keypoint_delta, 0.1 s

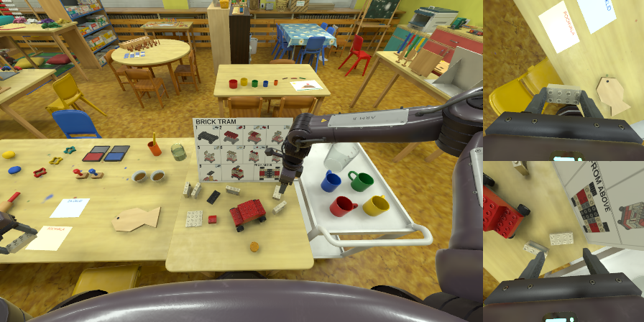R 178 572 360, 0 100 -1, 38 1 93, 75. L -760 602 144, -1 100 1, 55 0 83, 62. Base. Head -1 50. Camera 669, 0 77 64, 100 0 0

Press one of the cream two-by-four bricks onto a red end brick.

R498509501 L516499502494501493508501508 B500500500
